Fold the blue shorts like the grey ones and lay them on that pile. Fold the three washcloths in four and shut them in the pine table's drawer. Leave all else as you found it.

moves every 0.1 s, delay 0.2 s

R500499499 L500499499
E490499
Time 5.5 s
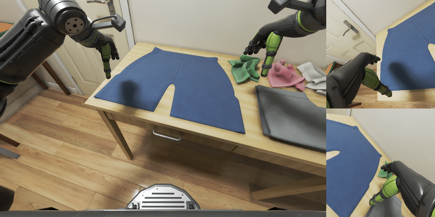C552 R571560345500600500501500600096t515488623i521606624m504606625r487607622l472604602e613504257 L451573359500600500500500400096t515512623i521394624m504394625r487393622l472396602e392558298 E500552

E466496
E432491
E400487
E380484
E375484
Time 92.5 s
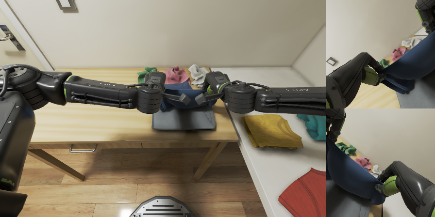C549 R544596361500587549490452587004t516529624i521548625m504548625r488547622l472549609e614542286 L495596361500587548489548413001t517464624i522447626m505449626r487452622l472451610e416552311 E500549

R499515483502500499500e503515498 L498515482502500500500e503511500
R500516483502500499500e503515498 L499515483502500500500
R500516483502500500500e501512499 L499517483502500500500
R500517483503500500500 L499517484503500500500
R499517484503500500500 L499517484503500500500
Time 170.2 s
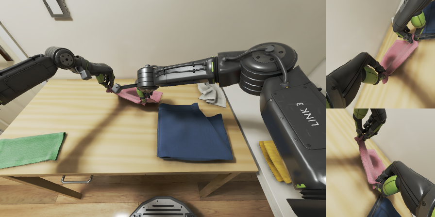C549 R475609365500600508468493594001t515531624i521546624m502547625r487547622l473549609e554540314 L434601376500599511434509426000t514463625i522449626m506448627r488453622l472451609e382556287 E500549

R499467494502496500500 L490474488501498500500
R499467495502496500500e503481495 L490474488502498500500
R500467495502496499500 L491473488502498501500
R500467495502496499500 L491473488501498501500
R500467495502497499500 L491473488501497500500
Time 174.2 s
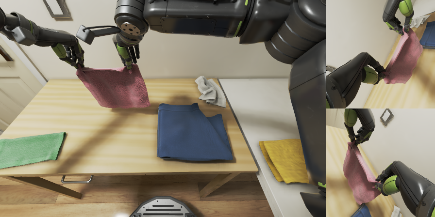C549 R468564359500599517450485586000t517533624i522548625m502547625r487547622l473549609e554519308 L423564359500598517442514419000t514462625i522449626m506448627r488453622l472451609e373545271 E500549

B466501500
B455501500
B446501499
B441501499
B438501499
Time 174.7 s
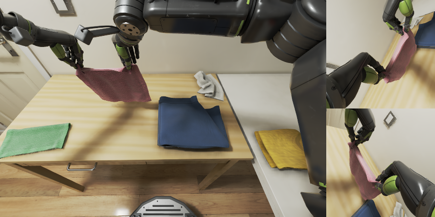C549 R467564358500599517450485585000t517533624i522548625m502547625r487547622l473549609e555518309 L423564358500598517442514419000t514462625i522449626m506448627r488453622l472451609e373545272 E500549

B439501500
B443502500
B450501500
B459501500
B470501500
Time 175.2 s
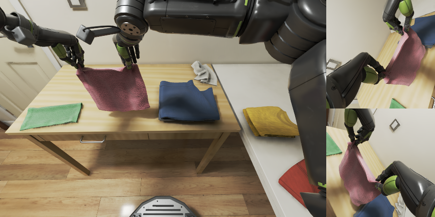C549 R468564359500598517450485585000t517533624i522548625m502547625r487547622l473549609e554519311 L423564360500598518442514420000t514462625i522449626m506448627r488453622l472451609e373546275 E500549

B484501499
hold
hold
hold
hold
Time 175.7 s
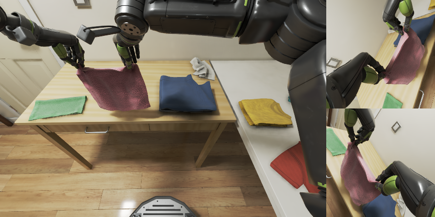C549 R468564360500598517450485585000t517533624i522548625m502547625r487547622l473549609e554519309 L423564360500598518442514420000t514462625i522449626m506448627r488453622l472451609e373546273 E500549

hold
R501496495501500500500
hold
R502500500
hold
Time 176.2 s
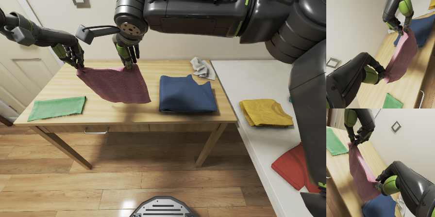C549 R468564359500598518450485585000t517533624i522548625m502547625r487547622l473549609e555519308 L423564359500598518442514420000t514462625i522449626m506448627r488453622l472451609e373545272 E500549

hold
R501498498 L501498498
hold
hold
hold
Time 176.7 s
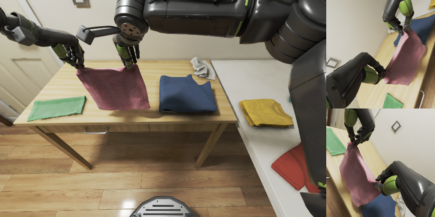C549 R468564359500598518450485586000t517533624i522548625m502547625r487547622l473549609e555519308 L423564359500598517442514420000t514462625i522449626m506448627r488453622l472451609e373545271 E500549

hold
hold
hold
hold
hold
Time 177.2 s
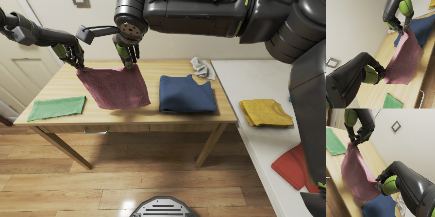C549 R468564359500598518450485586000t517533624i522548625m502547625r487547622l473549609e554519308 L423564359500598517442514419000t514462625i522449626m506448627r488453622l472451609e373545271 E500549

hold
hold
hold
hold
hold
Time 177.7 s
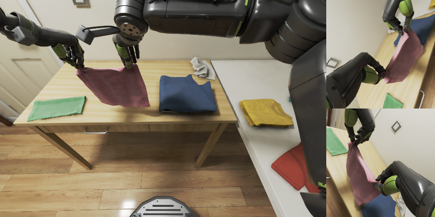C549 R468564359500598518450485586000t517533624i522548625m502547625r487547622l473549609e554519308 L423564359500598517442514419000t514462625i522449626m506448627r488453622l472451609e373545271 E500549

hold
hold
hold
hold
hold
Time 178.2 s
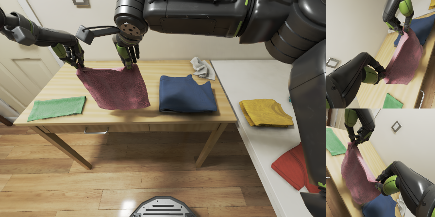C549 R468564359500598518450485586000t517533624i522548625m502547625r487547622l473549609e554519308 L423564359500598517442514419000t514462625i522449626m506448627r488453622l472451609e373545271 E500549

hold
hold
hold
hold
hold
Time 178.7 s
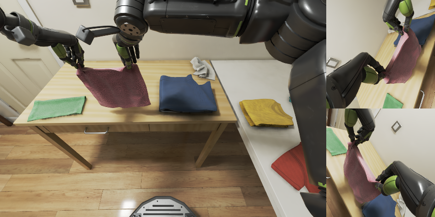C549 R468564359500598518450485586000t517533624i522548625m502547625r487547622l473549609e554519308 L423564359500598517442514419000t514462625i522449626m506448627r488453622l472451609e373545271 E500549

hold
hold
hold
hold
hold
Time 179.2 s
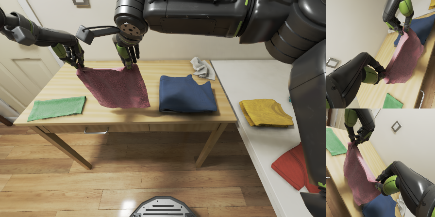C549 R468564359500598518450485586000t517533624i522548625m502547625r487547622l473549609e554519308 L423564359500598517442514419000t514462625i522449626m506448627r488453622l472451609e373545271 E500549

hold
hold
hold
hold
hold
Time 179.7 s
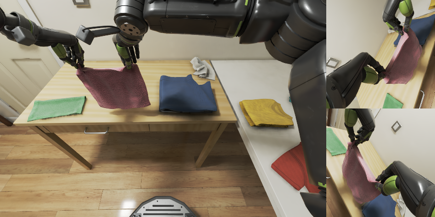C549 R468564359500598518450485586000t517533624i522548625m502547625r487547622l473549609e554519308 L423564359500598517442514419000t514462625i522449626m506448627r488453622l472451609e373545271 E500549

hold
hold
hold
hold
hold
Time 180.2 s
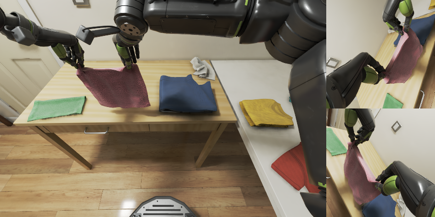C549 R468564359500598518450485586000t517533624i522548625m502547625r487547622l473549609e554519308 L423564359500598517442514419000t514462625i522449626m506448627r488453622l472451609e373545271 E500549

hold
R501505498 L501504498
R500512498500499500500 L500511498
R500518498 L499517498
R499522498500499500500 L499520498
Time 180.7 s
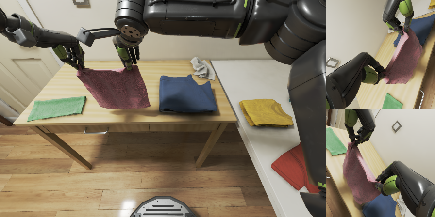C549 R467566359500598518450485585000t517533624i522548625m502547625r487547622l473549609e554519308 L423566359500598517442514420000t514462625i522449626m506448627r488453622l472451609e373546271 E500549

R499522498500498500500 L499520498
R500521498 L500519499500500500500
R501518501499499500500 L501517501499500500500
R502516504498499500500e496508503 L501516504498500500500
R502515511497499500500 L501514511497500500500
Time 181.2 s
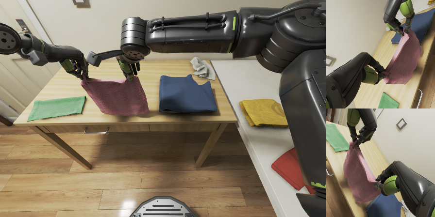C549 R467577359500598517448485584000t517533624i522548625m502547625r487547622l473549609e555525310 L423577359500599517442514419000t514462625i522449626m506448627r488453622l472451609e371549269 E500549

R501513517497500500500 L501514517497500500500
R501513520497500500500 L501513520497500500500
R501513520497500500500 L501513520497500500500
R501514518 L501513518
R501514516499500500500 L501514516499500501500e510502514
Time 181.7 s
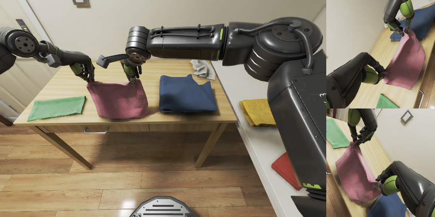C549 R467586367500599511447490584000t517533624i522548625m503547625r487547622l473549609e552531312 L423585367500599511442509419000t514462625i522449626m506448627r488453622l472451609e375551275 E500549

R502514516499500500500 L501515515499500501500e509502514
R502514516 L501514515499500500500e509504514
R502516515499500500500 L501515515499500500500e510505514
R501515515e490524502 L501514515
R501514515e490528502 L501514516
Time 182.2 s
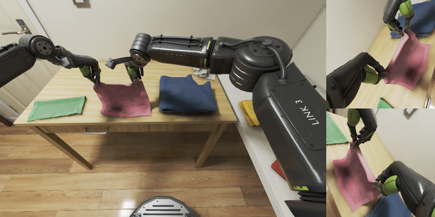C549 R467594376500600508447493585000t517533624i522548625m503547625r487547622l473549609e547539314 L423594376500600508442507419000t514462625i522449626m506448627r488453622l472451609e380553283 E500549

R502515516499500500500e487526500 L501515516499500500500
R502515516 L501515515
R501514515 L501514515
R501514515 L500514515
R501513516 L501513515
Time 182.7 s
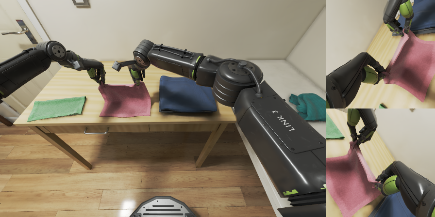C549 R467604385501600506447495585000t517533624i522548625m503547625r487547622l473549609e541551314 L423604385501600506442505419000t514462625i522449626m506448627r488453622l472451609e386556290 E500549

R501513514 L501512514
R502511512 L501510513
R502508509 L501508509
R502505506501501500500 L501506506
R502502501
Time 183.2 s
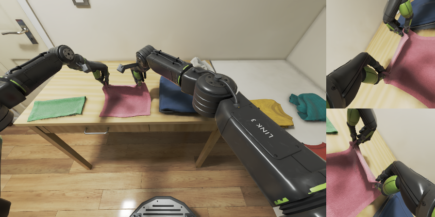C549 R467612394500600506447495585000t517533624i522548625m503547625r487547622l473549609e526559310 L423611394501600506442505419000t514462625i522449626m506448627r488453622l472451609e395561298 E500549

R502500498501500500500
hold
hold
hold
hold
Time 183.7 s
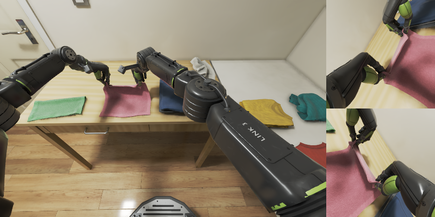C549 R466613395500600507447494585000t517533624i522548625m503547625r487547622l473549609e523560309 L423612395500600507442506419000t514462625i522449626m506448627r488453622l472451609e396562299 E500549

R502498494501500500500 L501500495501500501500
R503500488 L502501490502500501500
R504502483502500500500 L502502484502500500500
R503503480503500501500e532502508 L502503481503500500500
R502503479e525504505 L502505480503500500500
R502504479502500500500e519508503 L502505480503500500500
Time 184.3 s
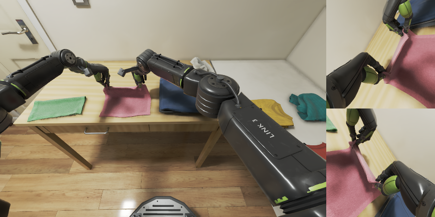C549 R467614392501600509448493585000t517533624i522548625m503547625r487547622l473549609e534559312 L423613391500600509442507419000t514462625i522449626m506448627r488453622l472451609e392562295 E500549

R502504480503499500500e517510502 L502504481503500500500
R503505480503499500500e517508501 L502506481503500500500
R503505481503500500500e513503501 L503506481503500500500
R503506481503500500500 L503506481504500500500
R503506481504500500500 L502506481504500500500
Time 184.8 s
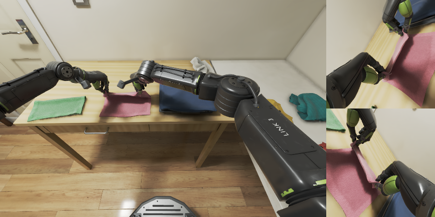C549 R468616382500599515447487584000t517533624i522548625m503547625r487547622l473549609e547562315 L424616382500599515442512419000t514462625i522449626m506448627r488453622l472451609e383563286 E500549

R503507481504500500500 L502507481504500500500
R503507482504500500500 L503507481504500500500
R502508482503500500500 L503507481504500501500
R502507481503500500500 L502506481504500500500
R502506480504500500500 L501506480504500500500
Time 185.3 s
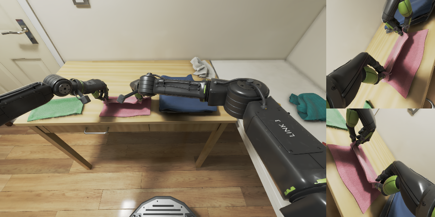C549 R468620373500597523448481583000t517533624i522548625m502547625r487547622l473549609e553565315 L425620372500597522442518420000t514462625i522449626m506448627r488453622l472451609e376564277 E500549

R502507479505500500500 L500506478505500500500
R501506478505500500500e502506499 L501506477505500500500
R501507482504500499500 L501507482504500500500
R501508488504500499500 L501508488504500500500
R501510496 L501509497
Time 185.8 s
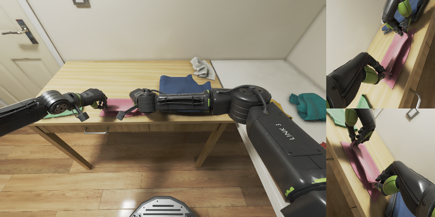C549 R469624363500595531448474581000t517533624i522548625m502547625r487547622l473549609e557569314 L425624362500595531442525422000t514461624i522449626m506448627r488453622l472451609e371565267 E500549

R501510503 L501510503
R501510506 L501509506e504502509
R501507506 L501507506
R501503503 L501502503
hold
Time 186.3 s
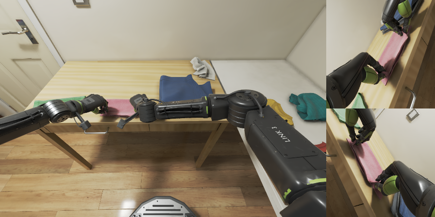C549 R469630362501594534448471580000t517533624i522548625m502547625r487547622l473549609e556573313 L425630361500594534442528423000t514461624i522449626m506448627r488453622l472451609e372567266 E500549

hold
hold
R501498500498499501500t503534485 L500500500498501500500t506464481i496522489
R501498500496499501500t501524491i498491496m502499497r499507501l498507501 L500499500496501500500t504476489i498512495m498505495r499492501l498493501
R502497500495499501500t499502499i500511501m500515500r499520502l497518502 L500498500495501500500t502501498i499490501m498486500r499479502l498483502
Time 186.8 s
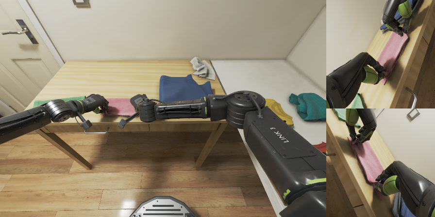C549 R469631363501594534448471580000t517533624i522548625m502547625r487547622l473549609e556573313 L425630362500594534442528423000t514461624i522449626m506448627r488453622l472451609e372567267 E500549

R502497499495499501500t498485501i500525500m500525500r499529501l499524501 L500499499494501500500t501519500i500477500m498481500r499471501l500476501
R502497499495499501500t499480501i500524500m501527501r500519500 L500498500494500499500t501524501i499478499m500477500r500481500l502478499
R501497499495499501500t499483501i500519499m501516500r502507498 L501497500495500499500t500521501i498482498m500487499r501493498
R501497500495499501500t500494500i500507500r501503498l502507498 L501497499495501500500t500508500i499493499r501497498
R501498500495499501500i500501500m500500499 L501498499495501500500i500499500r501497499
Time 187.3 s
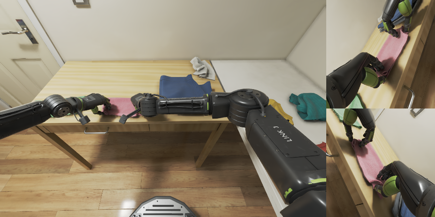C549 R469630363498597525446478581032t515523625i521570626m503571626r486574623l471572611e557571313 L424630362501597525441521422031t515475624i522430626m504429627r486427623l471427610e373564270 E500549

R502498499494499500500 L501498500495501499500t500499500i500501500
R502498499494500500500r500501500l500501500 L501497499494501499500
R501497500495500501500 L500497499494501499500
R501497499495499501500e499494501 L500498500495501500500
R502498500495499501500 L501498500495501500500
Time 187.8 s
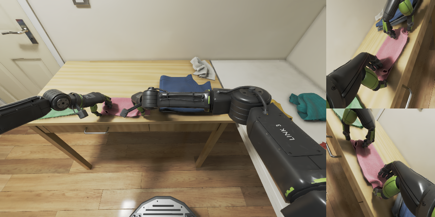C549 R469630362497599515445486583044t515517624i521576626m504576625r487577622l473579609e557569314 L424630361503599515440514421045t515483624i521424625m504423626r488423622l472422609e374563273 E500549

R501498500495499501500 L501497499495500499500
hold
L501498499499500500500
hold
hold
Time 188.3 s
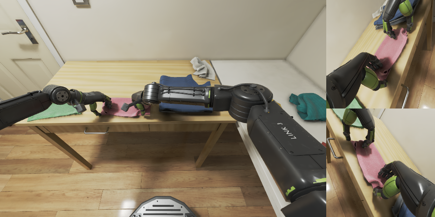C549 R469629362496600506444492583044t515517625i521576626m504576625r487577622l472579609e557568314 L424630361504600506440507421044t515483624i521424625m504423626r488423622l472422609e375563275 E500549

R502490498500500499500 L501491499500500501500e500495501
R502480498500500498500 L501482498501500502500e498490499
R503472499501500498500 L500474497501500503500
R504470498501500497500 L500471497501500504500
R507470500 L500472499501501502500
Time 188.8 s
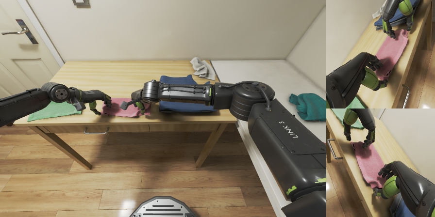C549 R470625362497600506444493583044t515517625i521576626m504576625r487577622l472579609e557565314 L424626361503600506439507421044t515483624i521424625m504423626r488423622l472422609e375561275 E500549

R510475500e507482501 L499476499500502501500
R515478501e512484500 L498478500
R519478501500499500500 L498478501500502500500
R524479502 L497479501500502500500
R528481503 L497480501500502500500
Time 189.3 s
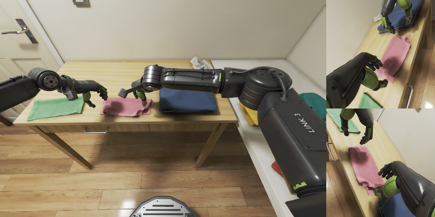C549 R475610362500600507444494583044t515517625i521576626m504576625r487577622l472579609e564554315 L423611361500600507438505422044t515483624i521424625m504423626r488423622l472422609e374556273 E500549

R532483503499499500500 L496482501
R536484504 L495484501500502500500
R541486505500499500500 L494486503500502500500
R544489505e534494488 L494488503500502501500
R544492505e531493487 L495491503
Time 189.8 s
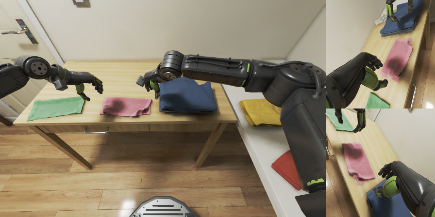C549 R489601364500600507443494582044t515517625i521576626m504576625r487577622l472579609e575551312 L420603362500600507435505424044t515483624i521424625m504423626r488423622l472422609e373554273 E500549

R540494505 L495493503500501500500e501498504
R533497503500499499500 L495497502500501500500
R524496503 L496496502501501500500
R514501501
L500499500
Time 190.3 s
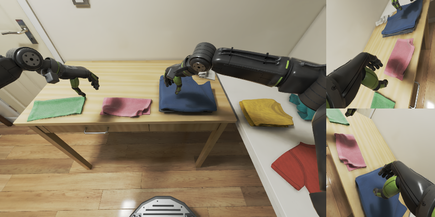C549 R510598367500600507442494581044t515517625i521576626m504576625r487577622l472579609e591549306 L417599364500600507433505426044t515483624i521424625m504423626r488423622l472422609e373553274 E500549

hold
hold
hold
hold
hold
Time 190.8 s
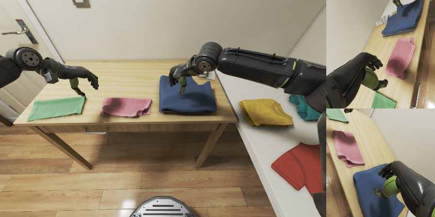C549 R514598368500600507441495581044t515517625i521576626m504576625r487577622l472579609e594549304 L416599365500600507433505426044t515483624i521424625m504423626r488423622l472422609e374553274 E500549

L502498499
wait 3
B502500499
B509500494
R501499500 B519499488
B529499482
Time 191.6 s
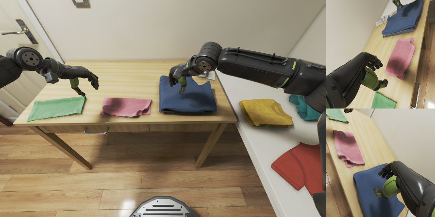C549 R514598368500600507441495581044t515517625i521576626m504576625r487577622l472579609e594549305 L416599365500600507433505426044t515483624i521424625m504423626r488423622l472422609e374553276 E500549

L502501503 B538499476
B545498471
B549497469
B552497467
B553497465
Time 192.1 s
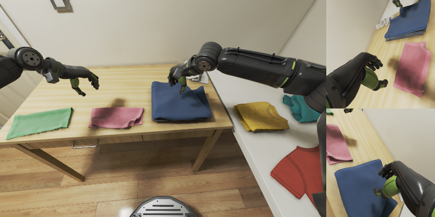C549 R514598368501600507442495581044t515517625i521576626m504576625r487577622l472579609e594549305 L417599365500600507433505426044t515483624i521424625m504423626r488423622l472422609e374553275 E500549

B553497466
B550498468
B546498471
B540498474
B532499479
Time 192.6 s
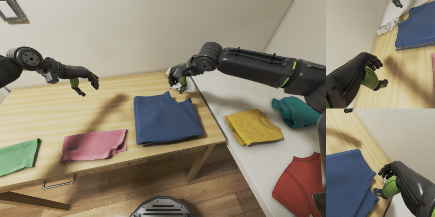C549 R514598368500600507442495581044t515517625i521576626m504576625r487577622l472579609e594549304 L417599364500600507433505426044t515483624i521424625m504423626r488423622l472422609e374553274 E500549

B522499485
B513499492
hold
hold
hold
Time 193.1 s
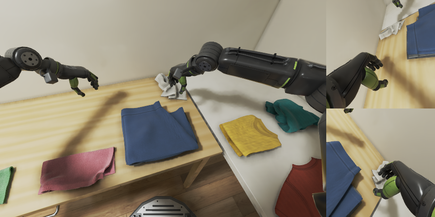C549 R514598367500600507441495581044t515517625i521576626m504576625r487577622l472579609e594549303 L416599363500600507433505426044t515483624i521424625m504423626r488423622l472422609e373553272 E500549

hold
hold
hold
hold
hold
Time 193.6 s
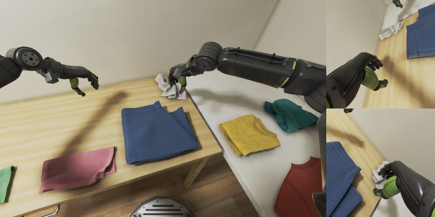C549 R514598368500600507442495581044t515517625i521576626m504576625r487577622l472579609e594549305 L416599365500600507433505426044t515483624i521424625m504423626r488423622l472422609e374553274 E500549

hold
hold
R506502506500501500500 L510499502
R511505514 L519499505499501500500
R515509520499502501500 L529499508
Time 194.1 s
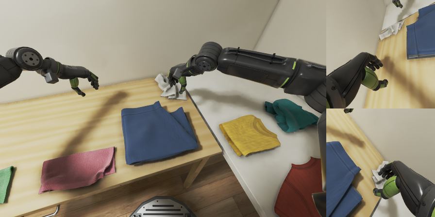C549 R514598368500600507441495581044t515517625i521576626m504576625r487577622l472579609e594549304 L416599364500600507433505426044t515483624i521424625m504423626r488423622l472422609e374553274 E500549

R517511524499503501500 L535498510499501501500
R517513525499503501500 L538498510499502501500
R516514523499503501500 L537499511499502501500
R513516520499503501500 L537499511e521496524
R510517518500503501500 L537499510499501500500e522495525
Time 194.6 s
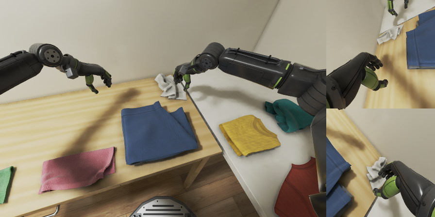C549 R521604379500600505445496583044t515517625i521576626m504576625r487577622l472579609e592553305 L431599369499600505431503428044t515483624i521424625m504423626r488423622l472422609e380553284 E500549

R508518516500502500500 L536499510499502500500
R506519514500502500500 L536500511
R505522512 L536503511500501500500
R504523511500502500500e487511505 L536504511501501500500
R503522510e486510505 L533504510501502500500
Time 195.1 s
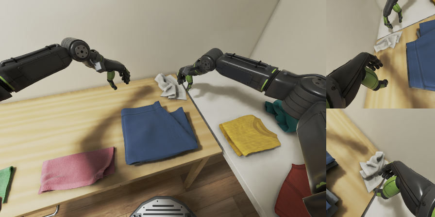C549 R526614389499600503449497586044t515517625i521576626m504576625r487577622l472579609e587559307 L451600376499600503429501430044t515483624i521424625m504423626r488423622l472422609e391552296 E500549

R502520507501501500500 L529505509
R501516504501501501500 L523504506
R500511502 L516503504500501500500
R499505500500501500500 L508500502
hold
